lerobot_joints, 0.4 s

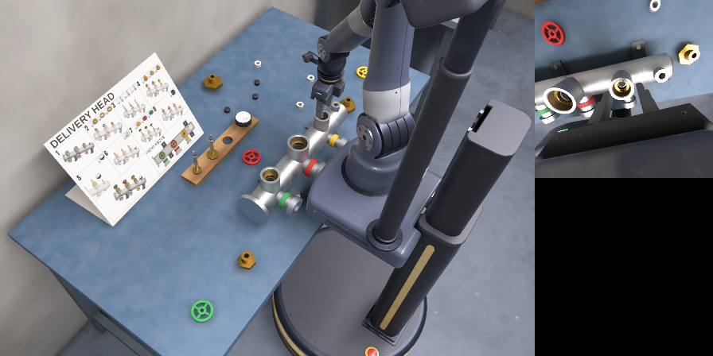R joints 27 19 127 1 35 -33, 286 -113 971, 0 1 -100, 10 -100 -1, 45. Torso joints 578. Base. Camera -166 812 2026, 33 -48 -81, -81 -59 2
{"j1.pos": 26.8, "j2.pos": 18.5, "j3.pos": 127.0, "j4.pos": 0.5, "j5.pos": 34.6, "j6.pos": -32.7, "grip.pos": 41, "t1.pos": 578.4, "forward.pos": 0.0, "left.pos": 0.0, "turn_left.pos": 0.0}

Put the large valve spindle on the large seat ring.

{"j1.pos": 41.0, "j2.pos": 19.2, "j3.pos": 119.9, "j4.pos": -0.3, "j5.pos": 41.2, "j6.pos": -44.9, "grip.pos": 35, "t1.pos": 578.4, "forward.pos": 0.1, "left.pos": -0.1, "turn_left.pos": 0.0}
